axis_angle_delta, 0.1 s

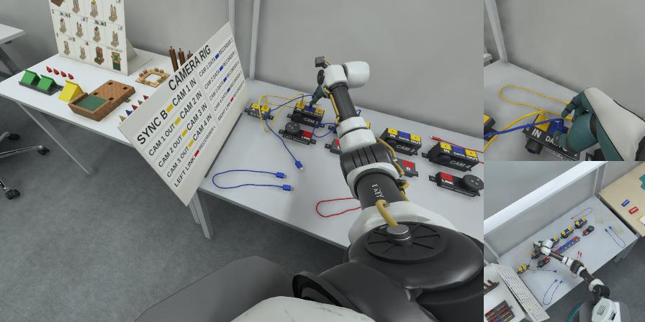R 564 -641 888, 26 22 -94, 64 -77 0, 16, tips 16 25 124, 15 68 126, 6 44 71, -10 41 63, -21 39 58. Base. Head -29 50. Camera 89 -43 1403, 52 -31 -80, -48 -88 3

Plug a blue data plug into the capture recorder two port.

position: 0.0 0.0 0.0; rotation: 0.43 0.79 0.44 0.1; thumb: 0.0 -0.1 0.0; index: 0.0 -0.1 0.0; middle: 0.0 0.0 0.2; ring: 0.0 0.0 0.3; little: 0.0 0.0 0.1
base: 0.0 0.0 0.0
